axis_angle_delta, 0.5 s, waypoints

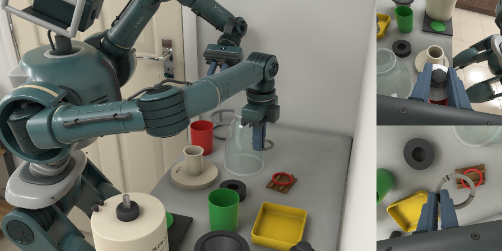R 524 -21 157, 1 0 -100, 40 92 0, 7. L 383 189 240, -23 -80 -55, -96 27 1, 22. Base. Camera 535 -954 697, -18 87 -46, 98 18 -4

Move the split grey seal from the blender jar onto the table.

right position: 1.0 -3.2 -11.4; rotation: 0.00 0.01 -1.00 27.1; gripper: 0.0
left position: 0.0 0.0 0.0; gripper: 0.0
base: 0.0 0.0 0.0
